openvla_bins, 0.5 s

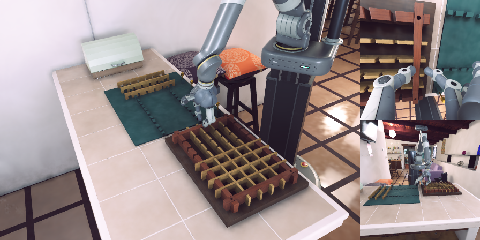R 95 -2 1214, -1 74 67, -45 -60 66, 20, tips 0 -23 176, 30 123 158, 0 21 178, -30 123 159. Base. Camera 794, -6 -81 -58

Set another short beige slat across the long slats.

82 85 182 131 127 129 23 128 128 128 128 129 128 128 126 128 128 128 128 128 128 128
